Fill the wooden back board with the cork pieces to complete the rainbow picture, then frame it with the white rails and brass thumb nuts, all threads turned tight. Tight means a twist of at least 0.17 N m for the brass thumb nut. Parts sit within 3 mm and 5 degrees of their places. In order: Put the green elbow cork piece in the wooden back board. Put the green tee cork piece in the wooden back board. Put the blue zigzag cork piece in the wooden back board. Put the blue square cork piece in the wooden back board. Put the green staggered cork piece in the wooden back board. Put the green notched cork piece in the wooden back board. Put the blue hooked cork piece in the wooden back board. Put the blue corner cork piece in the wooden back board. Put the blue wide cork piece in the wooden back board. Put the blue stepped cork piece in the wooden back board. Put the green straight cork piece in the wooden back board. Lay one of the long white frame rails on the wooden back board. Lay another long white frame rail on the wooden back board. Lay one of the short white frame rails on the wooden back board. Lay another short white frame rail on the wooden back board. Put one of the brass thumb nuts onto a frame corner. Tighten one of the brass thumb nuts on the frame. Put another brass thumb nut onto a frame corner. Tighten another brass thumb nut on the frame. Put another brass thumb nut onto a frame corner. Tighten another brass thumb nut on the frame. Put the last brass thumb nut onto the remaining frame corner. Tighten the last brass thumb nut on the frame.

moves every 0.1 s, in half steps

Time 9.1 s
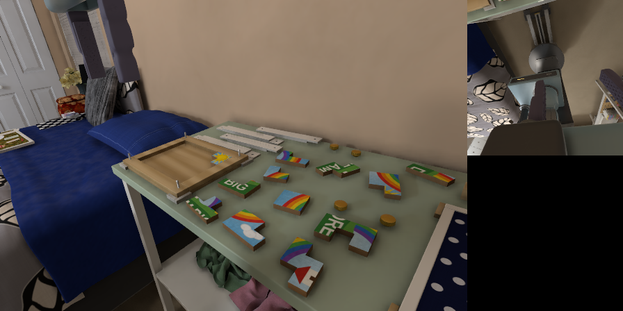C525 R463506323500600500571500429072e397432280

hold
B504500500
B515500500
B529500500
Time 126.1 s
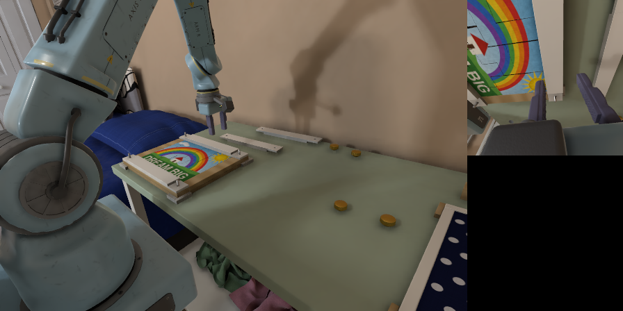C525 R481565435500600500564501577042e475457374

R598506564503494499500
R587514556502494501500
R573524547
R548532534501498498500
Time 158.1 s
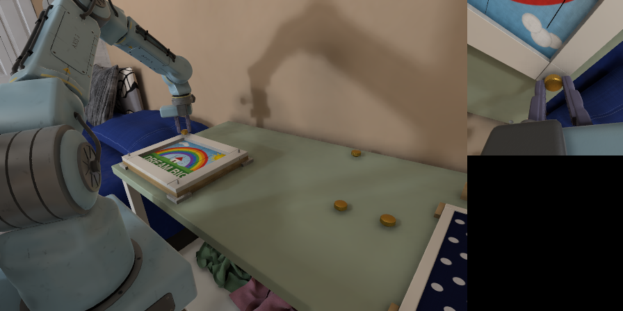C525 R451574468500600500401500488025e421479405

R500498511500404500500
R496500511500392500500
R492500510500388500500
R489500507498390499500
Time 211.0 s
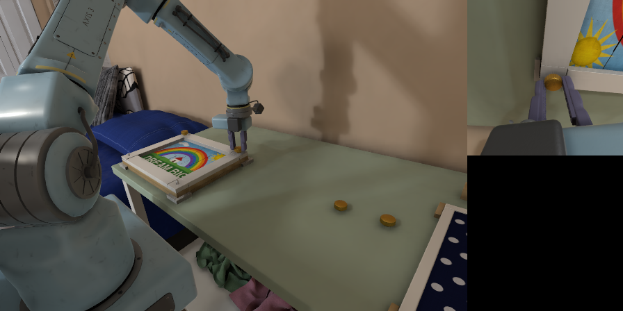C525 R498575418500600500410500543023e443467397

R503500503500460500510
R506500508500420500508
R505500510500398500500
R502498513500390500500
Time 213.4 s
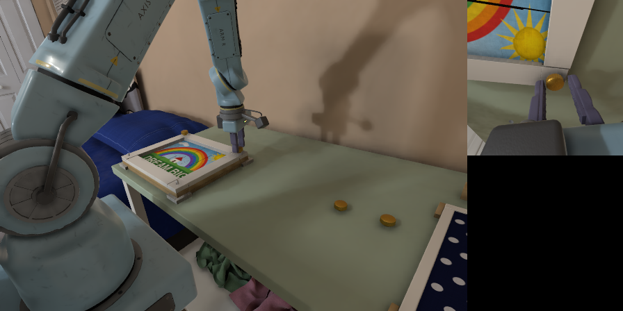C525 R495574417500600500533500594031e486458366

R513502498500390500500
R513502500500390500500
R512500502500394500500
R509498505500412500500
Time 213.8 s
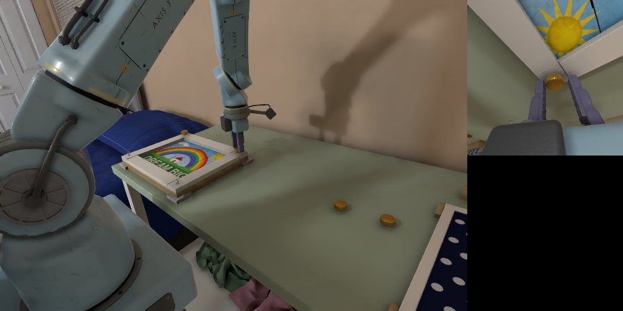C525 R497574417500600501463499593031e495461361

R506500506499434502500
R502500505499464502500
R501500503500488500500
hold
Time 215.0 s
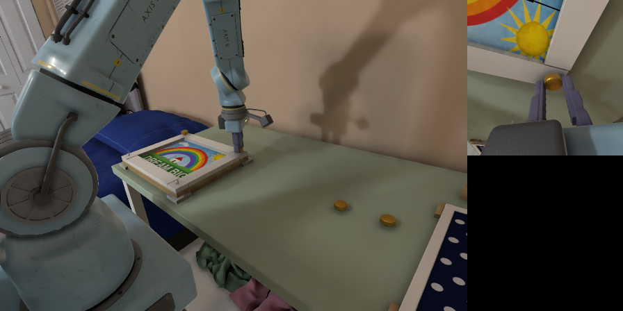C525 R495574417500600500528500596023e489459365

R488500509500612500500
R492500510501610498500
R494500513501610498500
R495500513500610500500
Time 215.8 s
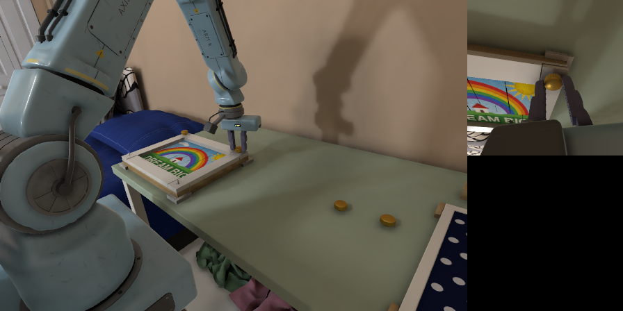C525 R493574421500600500588500452023e473457376

R507500511500612500500
R510500508500610500500
R511500506501610498500
R511500504501610498500
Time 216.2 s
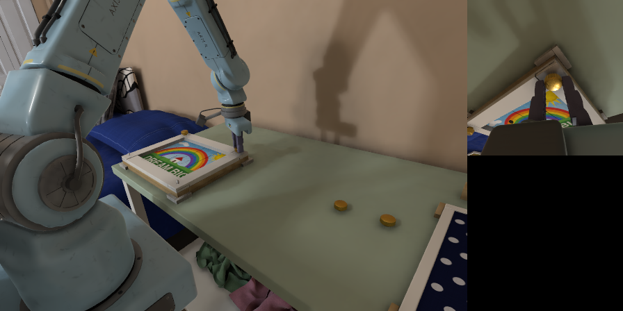C525 R495574423500600500533500406023e466458382

R512500502500612500500
R511500498500612500500
R510500495500604500500
R506500496500578500500
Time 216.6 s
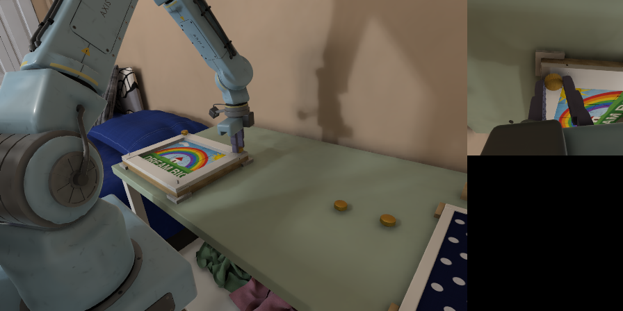C525 R498575422500600500447500415024e459460387

R497500501500478500500
R495500502
hold
hold
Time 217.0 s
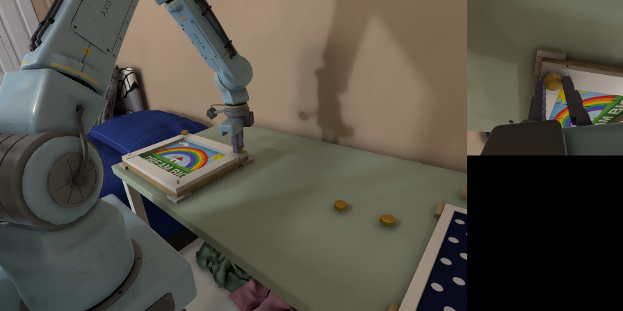C525 R497575422500600500462500408023e460460386

hold
R502500501500516500500
R504500499500532500500
R505500498500538500500
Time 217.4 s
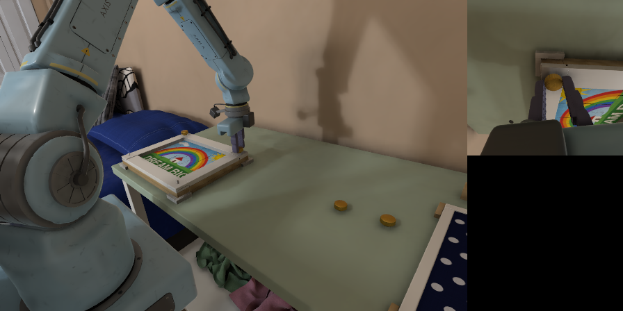C525 R498575422500600500448500414023e459460387

R503500499500536500500
R501500498500528500500
R500500500500518500500
R503500499500514500500
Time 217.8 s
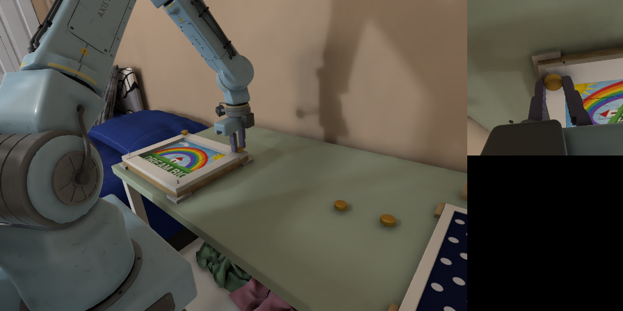C525 R498575422500600500433500426023e457461388

R503500499500512500500
R500500500500512500500
R500500500500514500500
R503500499500522500500
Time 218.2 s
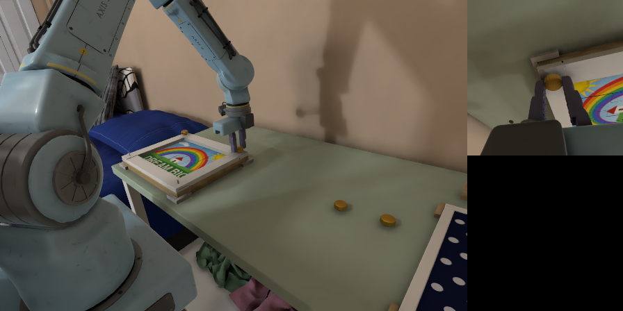C525 R498575422500600500427500432023e456461389

R503500499500532500500
R503500497500538500500
R500500500500494500500
hold
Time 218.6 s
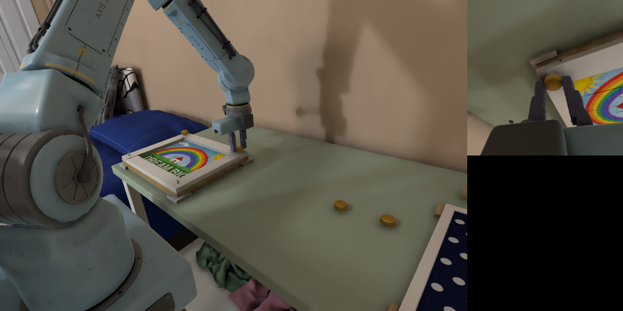C525 R498575422500600500421500439023e455462390

hold
hold
hold
R502500501500500500510
R501496503500500500508
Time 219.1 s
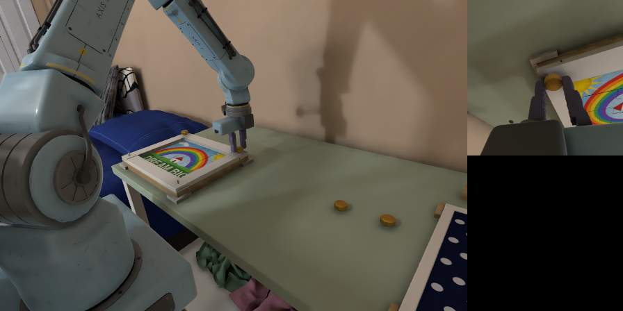C525 R498575422500600500421500438023e455462390

R501480503
R500466500
R500476500
R500492500
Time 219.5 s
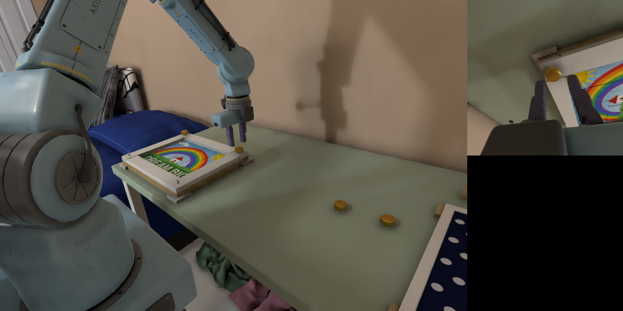C525 R499570422500600500421500438031e454459387

hold
hold
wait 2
B496500500
B484500500
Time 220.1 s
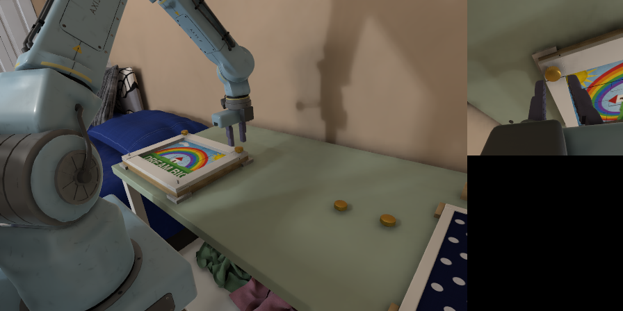C525 R498570422500600499421499438031e453459387

B470500500
B464500500
B469500500
B483500500
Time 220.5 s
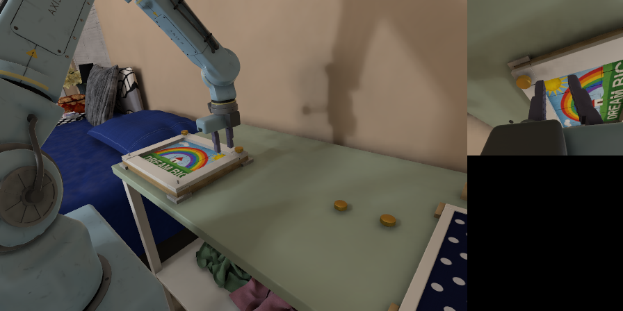C525 R488569412500600500421500438031e444459378

hold
hold
hold
hold
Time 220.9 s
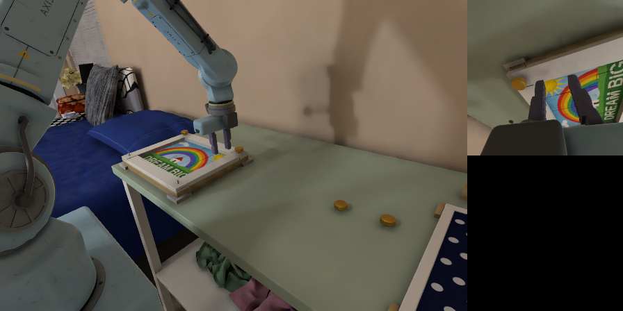C525 R488569411500600500421500438031e443459377

hold
hold
R510488491500494500500
R522478478500484500500
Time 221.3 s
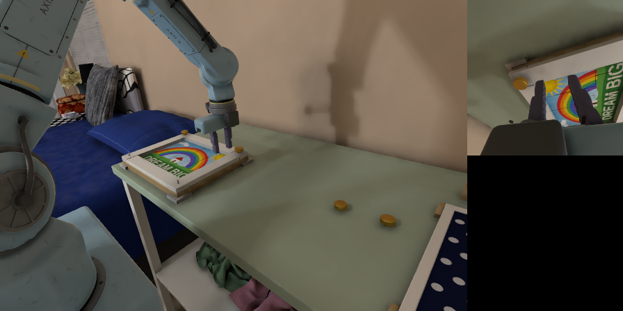C525 R489568410500600500423500436031e443459376

R542480459500472500500
R557490446500462500500
R572496432500446500500
R582498423500432500500
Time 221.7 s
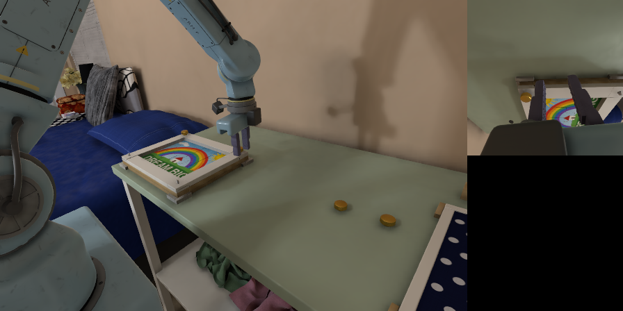C525 R503566397500600500450500413031e453455368

R585500420500424500500
R584500423500420500500
R581500425500416500500
R579502426500416500500
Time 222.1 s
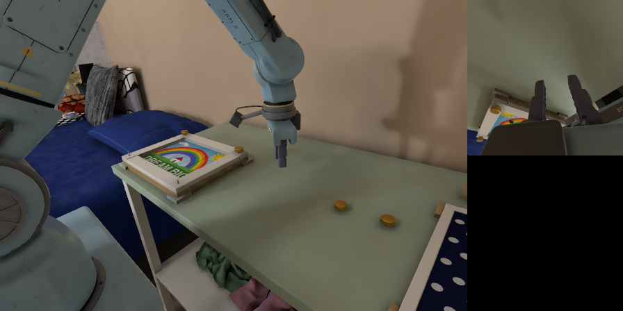C525 R522566380500600500510500400031e471454355

R578500428500416500500
R579500426500416500500
R579500424501418498500
R582502423501420498500
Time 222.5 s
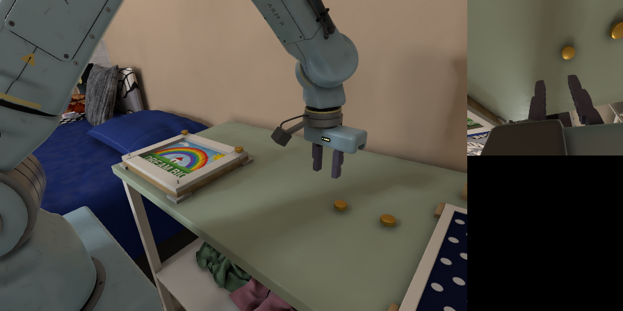C525 R537566366500600500561500421031e484457341

R582504423500424500500
R579508426500432500500
R566518438500448500500
R553526453500462500500
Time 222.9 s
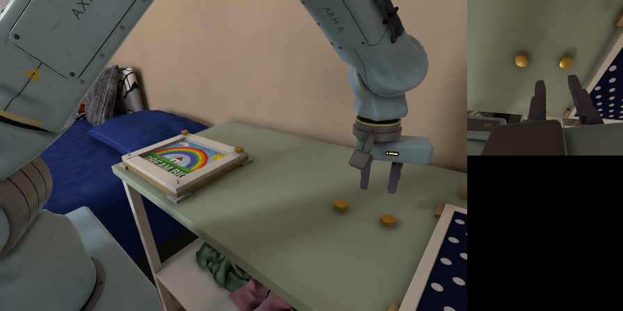C525 R556569349500600500593500463031e496463327

R534534469500474500500
R517534483501482498500
R506520496
R501506498500498500500
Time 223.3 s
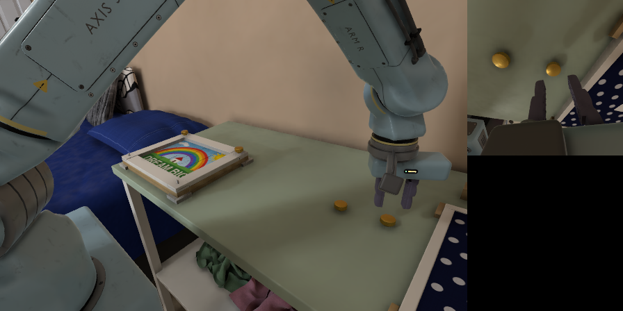C525 R559574345500600501596500473031e502468324

hold
hold
R499512502
R499524502
R500530500
